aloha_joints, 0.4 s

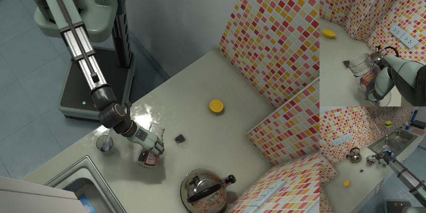R joints -34 90 109 109 32 -52 -52, 605 488 975, 13 15 -98, 29 94 18, 67, tips 15 8 124, 21 91 125, 4 89 125, -12 86 122. Torso joints 651. Camera 838 521 2004, -36 -2 -93, -13 99 3
[-0.596, 1.562, 0.109, 0.109, 0.556, -0.903, -0.899, 0.70, 0.015, 0.008, 0.124, 0.021, 0.091, 0.125, 0.004, 0.089, 0.125, -0.012, 0.086, 0.122, 0.651]

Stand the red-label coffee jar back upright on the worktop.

[-0.579, 1.550, 0.087, 0.087, 0.693, -0.877, -0.668, 0.54, 0.015, 0.048, 0.116, 0.020, 0.067, 0.124, 0.004, 0.076, 0.124, -0.012, 0.079, 0.122, 0.651]
